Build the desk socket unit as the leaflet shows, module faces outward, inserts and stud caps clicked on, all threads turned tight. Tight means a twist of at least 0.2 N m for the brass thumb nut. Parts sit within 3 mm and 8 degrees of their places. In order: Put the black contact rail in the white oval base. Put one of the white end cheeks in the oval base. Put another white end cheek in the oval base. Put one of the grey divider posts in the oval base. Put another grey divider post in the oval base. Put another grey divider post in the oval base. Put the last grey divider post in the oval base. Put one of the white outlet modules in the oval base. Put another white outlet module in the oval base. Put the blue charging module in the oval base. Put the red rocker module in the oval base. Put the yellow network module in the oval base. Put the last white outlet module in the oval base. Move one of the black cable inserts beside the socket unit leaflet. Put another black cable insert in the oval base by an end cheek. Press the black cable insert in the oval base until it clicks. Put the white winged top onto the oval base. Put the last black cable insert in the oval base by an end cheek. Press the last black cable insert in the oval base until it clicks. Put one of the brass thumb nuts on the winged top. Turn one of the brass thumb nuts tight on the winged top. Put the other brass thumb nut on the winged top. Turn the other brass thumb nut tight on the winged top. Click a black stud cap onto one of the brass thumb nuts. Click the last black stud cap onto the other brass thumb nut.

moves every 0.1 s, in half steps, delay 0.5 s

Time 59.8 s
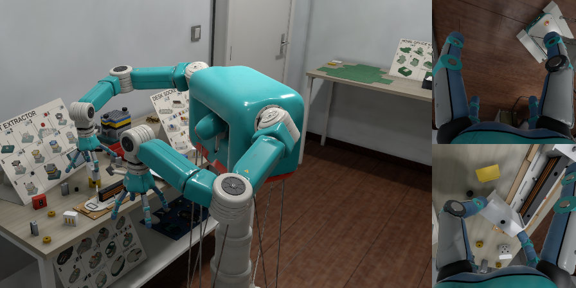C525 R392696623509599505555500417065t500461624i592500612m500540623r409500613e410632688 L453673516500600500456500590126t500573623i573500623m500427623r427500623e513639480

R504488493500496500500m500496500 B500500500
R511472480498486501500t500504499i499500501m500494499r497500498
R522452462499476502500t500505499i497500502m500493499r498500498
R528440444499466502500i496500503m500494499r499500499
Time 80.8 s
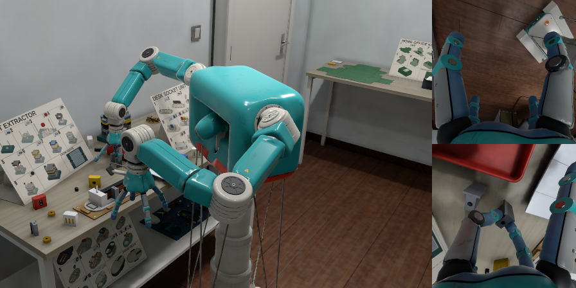C525 R403717681501600501547500412008t500488623i592500612m500509623r406500610e434623732 L453673516500600500456500590126t500573623i573500623m500427623r427500623e513639480

hold
hold
R500474500i498500501r501500501
R500448494500506500500
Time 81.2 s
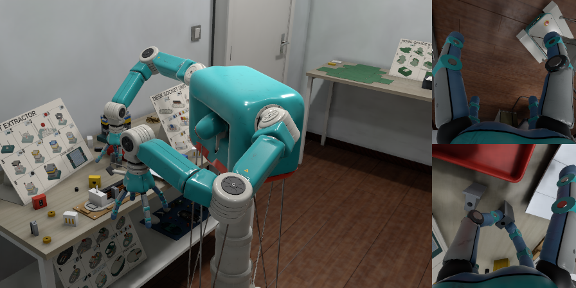C525 R403717681501600501547500412007t500489623i587500616m500509622r412500615e434623732 L453673516500600500456500590126t500573623i573500623m500427623r427500623e513639480

R499432461500522500500
R499430423501538502500i498500501
R496436399501550502500
R497442390500556500500
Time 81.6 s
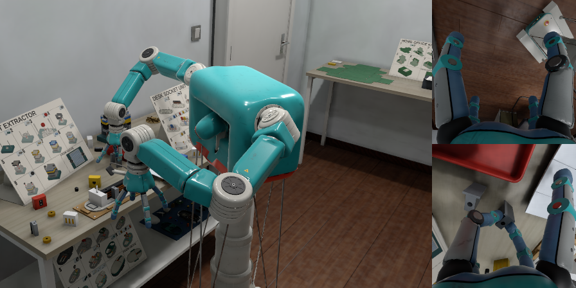C525 R403717681501600501547500412007t500489623i583500619m500509622r414500617e434623732 L453673516500600500456500590126t500573623i573500623m500427623r427500623e513639480

R511450386498560501500
R528458388498562501500
R550472394500562500500e453526424
R566484398500562500500e456526421
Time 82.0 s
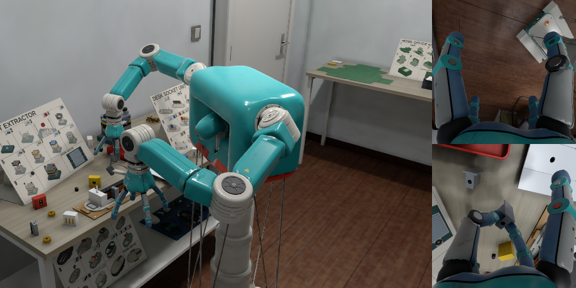C525 R402705673501600500533500406007t500489623i581500620m500509622r415500618e433620730 L453673516500600500456500590126t500573623i573500623m500427623r427500623e513639480

R577494405499558502500
R577504415498552501500
R553522445498536501500
R524538476500518500500
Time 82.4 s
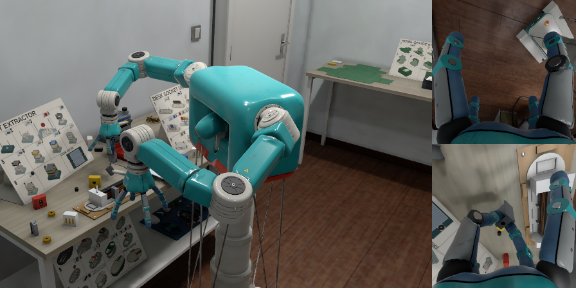C525 R404694649501600500490500400007t500489623i580500620m500509622r415500618e422625717 L453673516500600500456500590126t500573623i573500623m500427623r427500623e513639480

R507528496500508500500
hold
hold
R502498499
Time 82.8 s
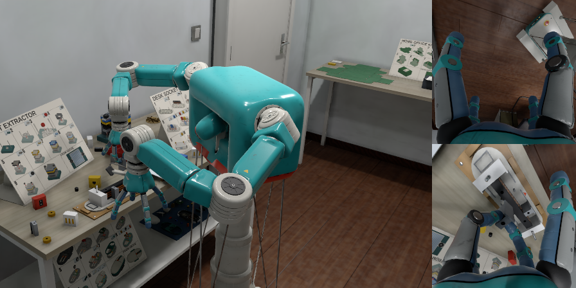C525 R419693628500600500450500413007t500489623i580500620m500509622r415500618e413632700 L453673516500600500456500590126t500573623i573500623m500427623r427500623e513639480

Rt500512493i499500501m500486492
R498498499501500496500
R497500497503500495500
R503522495505500503500i502500499
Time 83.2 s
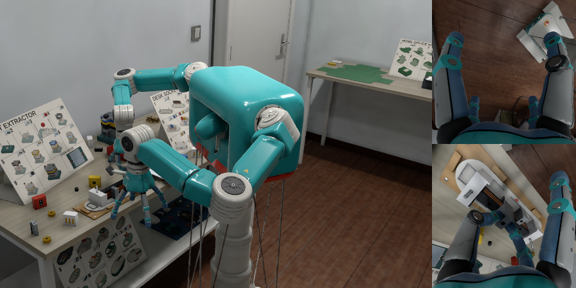C525 R422699624500600500443500418007t500489623i580500620m500509622r415500618e413637696 L453673516500600500456500590126t500573623i573500623m500427623r427500623e513639480

R507544496510500512500
R504544499507500510500i503500498
R499530502504500505500i503500498
R497522505
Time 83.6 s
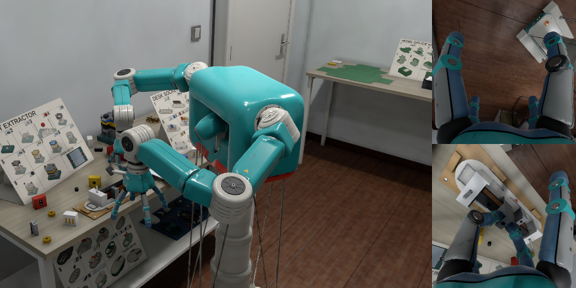C525 R422699624501600500443501418007t500489622i580500621m500509623r415500618e413637696 L453673516500600500456500590126t500573623i573500623m500427623r427500623e513639480

R501516502i500500499
R500508500
R499502498498500499500i498500501
R499502502493500492500i495500503
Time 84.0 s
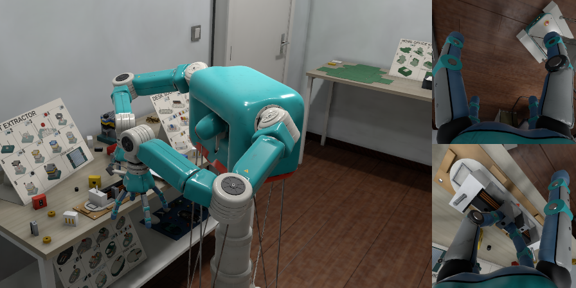C525 R422706623497600505443502418007t500489622i581500620m500509623r415500618e413642691 L453673516500600500456500590126t500573623i573500623m500427623r427500623e513639480

R497504505490500486500
hold
R501498502497500497500
hold
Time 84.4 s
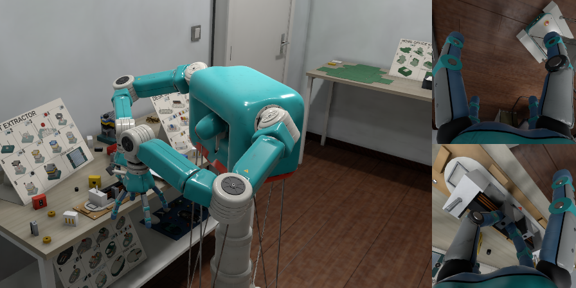C525 R422710624496600506442503418007t500489622i582500619m500509623r415500618e413644691 L453673516500600500456500590126t500573623i573500623m500427623r427500623e513639480

hold
R501506502
R502514501499500502500
R502512501
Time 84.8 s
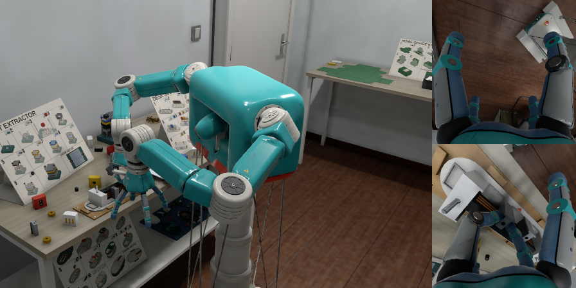C525 R421712624503600501442502418007t500489622i577500622m500509623r415500618e414644694 L453673516500600500456500590126t500573623i573500623m500427623r427500623e513639480

hold
hold
hold
Rt500506497m500492496
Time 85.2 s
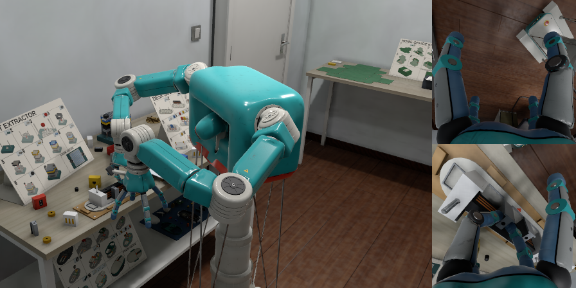C525 R421712624503600500443502418007t500489622i577500622m500509623r415500618e414644695 L453673516500600500456500590126t500573623i573500623m500427623r427500623e513639480

Rt500499500m500499500
Rt500498500m500501500
Rt500497500m500503500
Rt500497499m500504499
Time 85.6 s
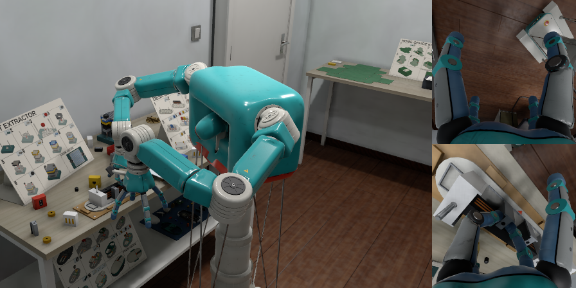C525 R421714624502600500443501418007t500489622i577500622m500509623r415500618e415645695 L453673516500600500456500590126t500573623i573500623m500427623r427500623e513639480

Rt500498500
Rt500499500i506500496m500504500r496500497
Ri511500494r494500496
Ri511500493r491500493
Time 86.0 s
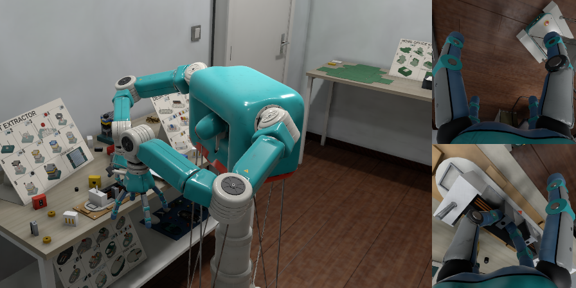C525 R421714624502600500443501418010t500487623i577500622m500510623r415500618e415645695 L453673516500600500456500590126t500573623i573500623m500427623r427500623e513639480

Rt500499500i511500492r494500495
R502492501r494500495
R502482501r497500497
R500468500i505500496r497500497
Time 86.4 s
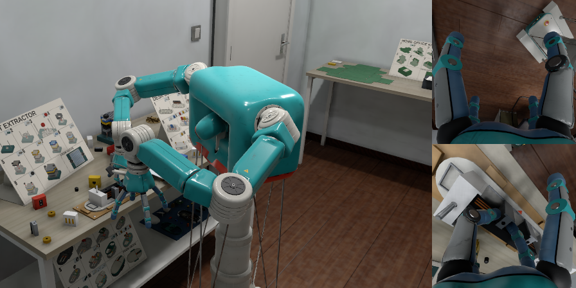C525 R421714624502600500443501418016t500485622i577500621m500514622r415500617e415645695 L453673516500600500456500590126t500573623i573500623m500427623r427500623e513639480

R500452500i505500496r497500498
R502440501
R502436501
R502452499e494470500
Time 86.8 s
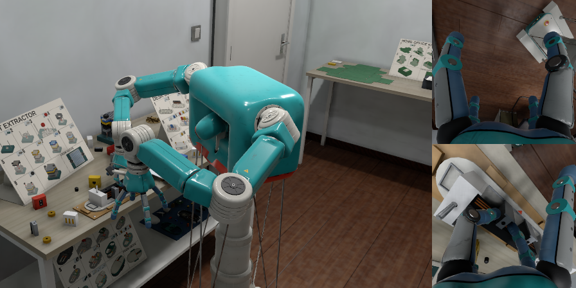C525 R421714624502600500443501418019t500484623i588500615m500516623r408500612e415645695 L453673516500600500456500590126t500573623i573500623m500427623r427500623e513639480

R500476500i503500497r499500499
Rr498500498
Ri504500497
Ri503500497
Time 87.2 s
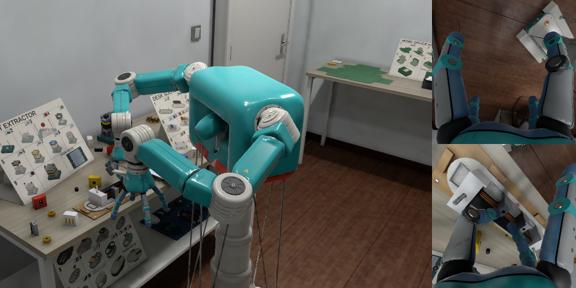C525 R421704624502600500443501418019t500484623i590500614m500516623r404500608e414640696 L453673516500600500456500590126t500573623i573500623m500427623r427500623e513639480

R495498518500490500500t500491500m500510500
R484498546501470498500t500486500i503500497m500515500
R472498577503452495500
R461496597504438493500
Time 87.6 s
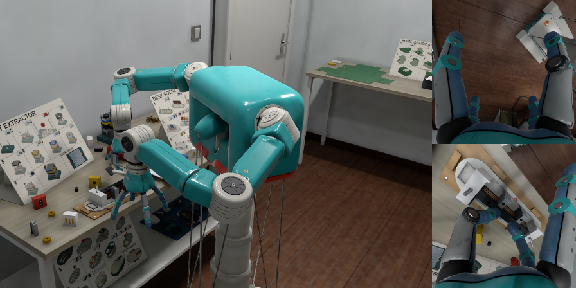C525 R421698624502600500443501418019t500484623i590500614m500516623r405500610e413636696 L453673516500600500456500590126t500573623i573500623m500427623r427500623e513639480

R458496606504430491500
R457498610504428491500
R457498610504428491500
R457498610503428489500
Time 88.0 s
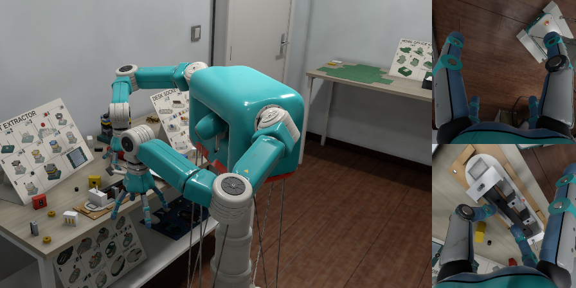C525 R419699631504600501455502410038t500474623i591500613m500525623r405500610e414635700 L453673516500600500456500590126t500573623i573500623m500427623r427500623e513639480

R459500610501428489500
R459500610501426489500
R458500608501428489500
R458502608502432487500
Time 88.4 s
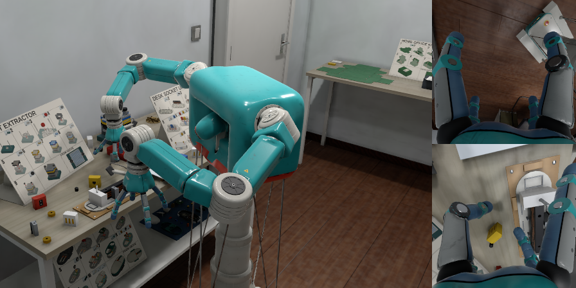C525 R410698654508599506505506400048t500470623i591500613m500531623r405500610e421626717 L453673516500600500456500590126t500573623i573500623m500427623r427500623e513639480

R466514585501446489500
R484534544501468496500
R496536514502486499500
hold
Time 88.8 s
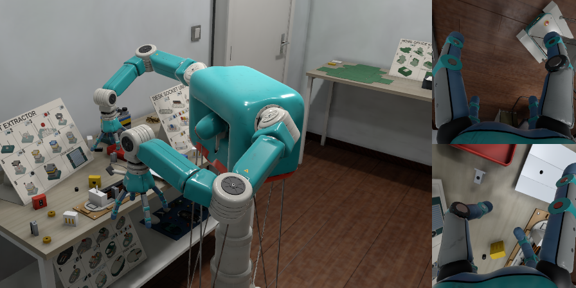C525 R400699678511599512556504417048t500470623i591500613m500531623r405500610e430619727 L453673516500600500456500590126t500573623i573500623m500427623r427500623e513639480

R502500499500500500500
hold
hold
R502524491t500504500i506500495m500495500r499500499
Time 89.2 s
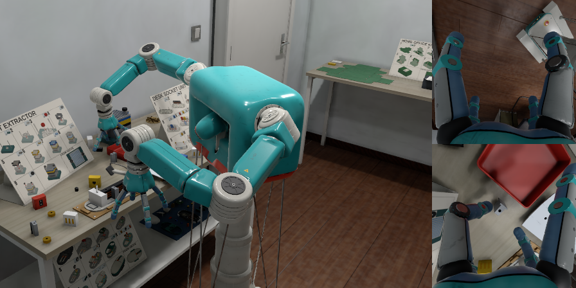C525 R395704693513598516580500440048t500470623i591500613m500531623r405500610e433618731 L453673516500600500456500590126t500573623i573500623m500427623r427500623e513639480

R502548485500502500500e480526483
R501548489
R499532496t500504500m500495500
R502524499m500495500r498500498
R502518501t500504500
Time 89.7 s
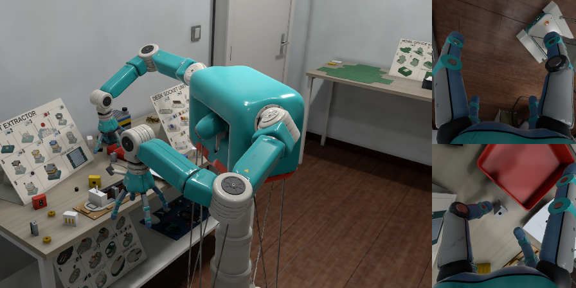C525 R395705693513598517580500440048t500470623i591500613m500531623r405500610e433620730 L453673516500600500456500590126t500573623i573500623m500427623r427500623e513639480

R502510501t500504501m500495500
Rm500495500
Rt500504500m500495500
Rt500505500m500495500
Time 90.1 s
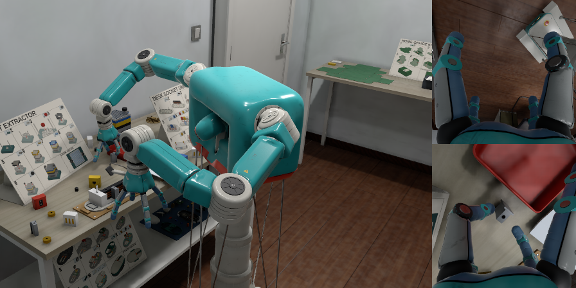C525 R395715690513598517579500439038t500474623i596500609m500526623r406500610e430625728 L453673516500600500456500590126t500573623i573500623m500427623r427500623e513639480

Rt500505500m500495500
Rt500505500m500495500
Rt500505500m500495500
Rt500505500m500495500
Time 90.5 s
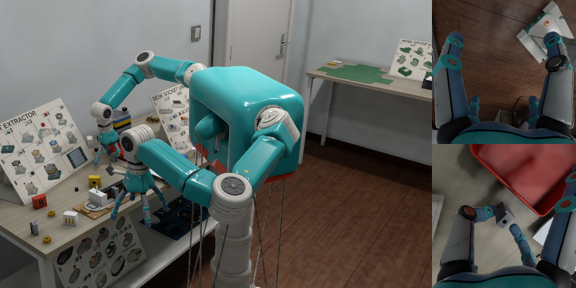C525 R395718690513598517579500439028t500479623i596500608m500520623r406500611e430627727 L453673516500600500456500590126t500573623i573500623m500427623r427500623e513639480

Rt500505500m500495500
Rt500505500m500494500
Rt500503498m500495497
Rt500507495i498500502m500489493r500500499
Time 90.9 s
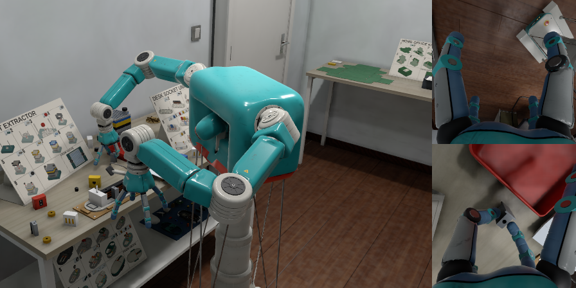C525 R395718690513598517579500439017t500485623i596500608m500515623r406500611e430627727 L453673516500600500456500590126t500573623i573500623m500427623r427500623e513639480

R500494500t500511493i495500504m500483489r503500502
R500476500500498500500t500511493i493500506r505500504
R503456495500494500500t500511494r504500503
R513446467498474501500i495500504r503500502
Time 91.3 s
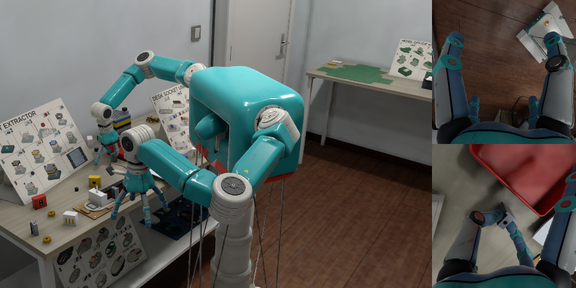C525 R395718690513598517579500439009t500489624i596500608m500511624r406500611e430626727 L453673516500600500456500590126t500573623i573500623m500427623r427500623e513639480

R521448436496452501500i495500504r502500501
R528458417496438501500
R530468410496430501500
R532472409496428501500
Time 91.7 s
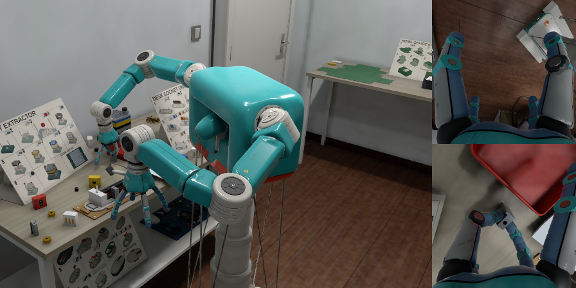C525 R395716690513598517580500440007t500489623i592500612m500510623r411500615e430626727 L453673516500600500456500590126t500573623i573500623m500427623r427500623e513639480

R532472408498430501500
R532472408500430500500
R532474408500428500500
R532474409500430500500e463504438
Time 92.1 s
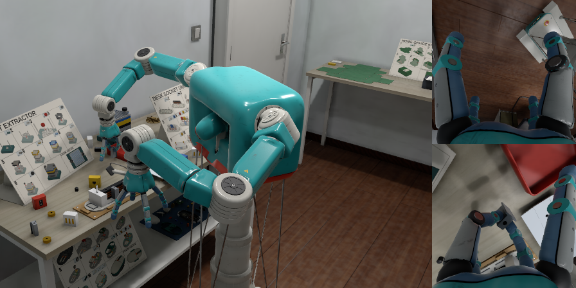C525 R398706679507598518594500467007t500490623i587500616m500510623r418500619e428623726 L453673516500600500456500590126t500573623i573500623m500427623r427500623e513639480

R532474409501430502500i499500501r497500498e465506429
R532474409503430503500e467508422
R531480414503436503500
R521508444502458501500
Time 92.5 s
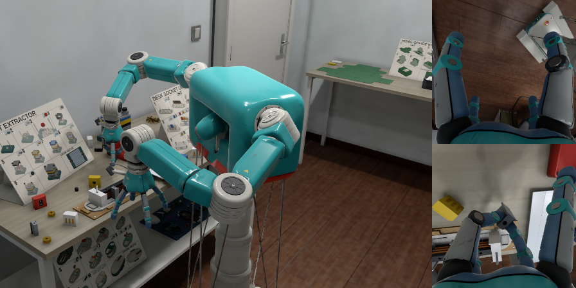C525 R405700658496598517598500521007t500490623i586500617m500510623r419500620e421626717 L453673516500600500456500590126t500573623i573500623m500427623r427500623e513639480

R508530477502480499500
R503526495500492500500
hold
hold
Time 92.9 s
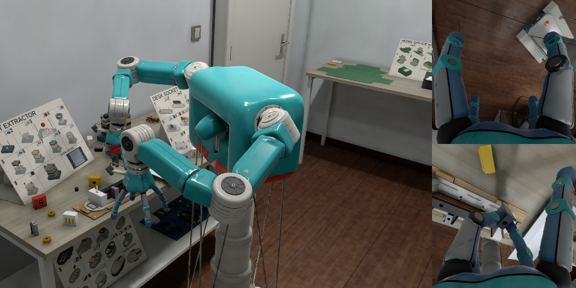C525 R411695638487598514573501568007t500490623i585500617m500510623r419500620e414627702 L453673516500600500456500590126t500573623i573500623m500427623r427500623e513639480

hold
R499498502
R494502502501500498500
R493524504497500490500
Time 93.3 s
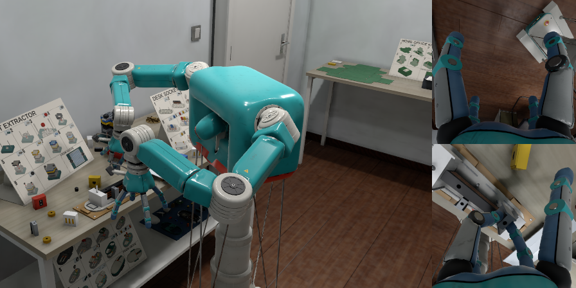C525 R413699631483598512557500582007t500490623i584500618m500510623r419500620e411631694 L453673516500600500456500590126t500573623i573500623m500427623r427500623e513639480

R493546506492500486500
R499544502493500490500
R504530499
R505522496
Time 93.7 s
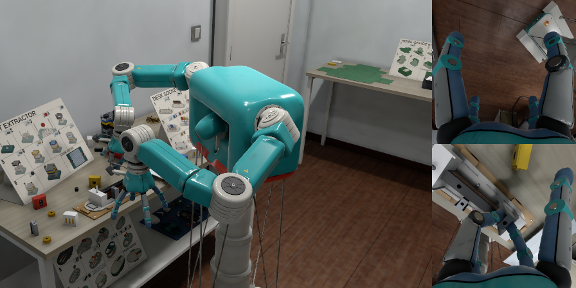C525 R413699631483598512557500582007t500490623i584500618m500510623r419500620e411631694 L453673516500600500456500590126t500573623i573500623m500427623r427500623e513639480

R504516499
R502508501
R503502503501500502500
R504502499505500509500
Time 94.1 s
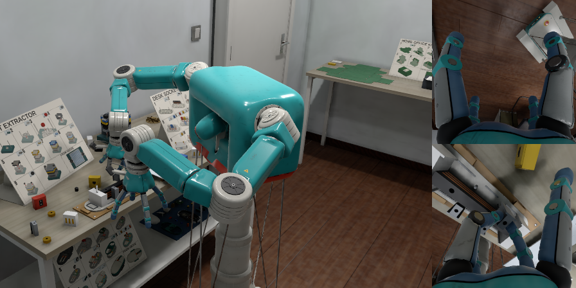C525 R412707631491599509557498582007t500490623i584500618m500510623r419500620e413635696 L453673516500600500456500590126t500573623i573500623m500427623r427500623e513639480

R505504496508500514500
R503502497507500510500
hold
hold
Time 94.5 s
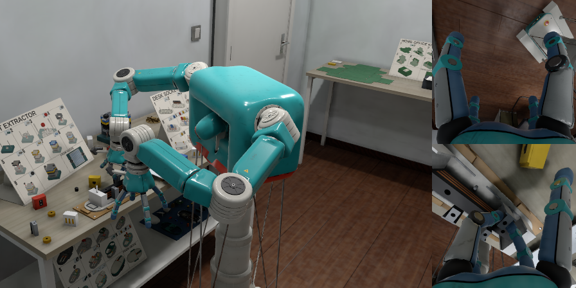C525 R412711631491599508557498582007t500490623i584500618m500510623r418500620e413637696 L453673516500600500456500590126t500573623i573500623m500427623r427500623e513639480

R502506501
R504516499502502501500
R502512499
R502502499501500502500
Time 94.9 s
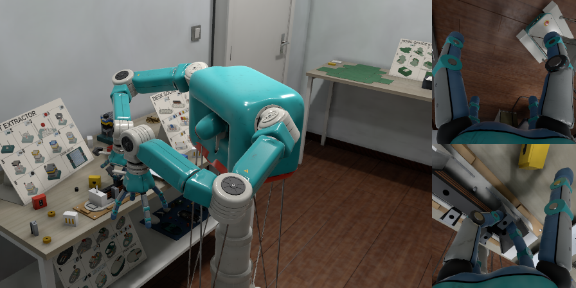C525 R413712630484598513557499582007t500490623i584500618m500510623r418500620e412638692 L453673516500600500456500590126t500573623i573500623m500427623r427500623e513639480

hold
R502498501
Rt500508495m500488493
Rt500503499m500496498r499500500
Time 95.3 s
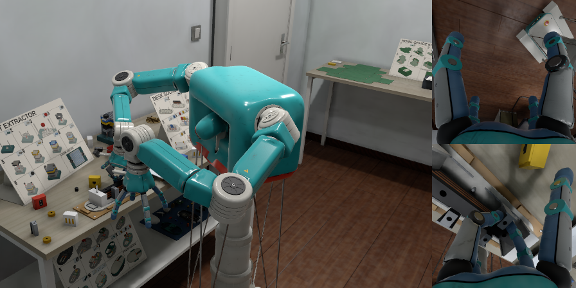C525 R413714630484598514558498582007t500490623i584500618m500510623r418500620e412640691 L453673516500600500456500590126t500573623i573500623m500427623r427500623e513639480

Rt500499500i501500500m500501500
Rt500498500m500502500
Rt500497500m500503500
Rt500496500m500504500r501500501
